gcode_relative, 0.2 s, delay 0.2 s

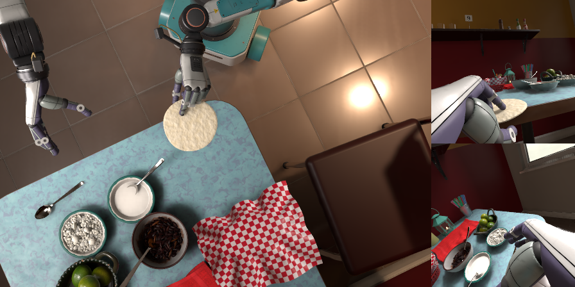R 575 -130 918, 24 82 -52, 93 -35 -13, 93, tips 15 -10 122, 21 103 119, 4 105 123, -13 105 119, -28 101 98. L 420 57 738, 81 -9 -59, -51 -60 -61, 15, tips 15 -23 122, 15 -71 123, 7 -36 87, -9 -31 79, -18 -32 71. Camera 556 207 1971, -6 -2 -100, -33 94 0

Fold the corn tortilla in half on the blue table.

T1 G91 G1 X-0.2 Y-0.3 Z0.0
T2 G91 G1 X0.8 Y3.4 Z6.8 A0.2 B-0.4 C-0.3 S14.1
T2 M100 (index) 1.3 -2.6 0.2
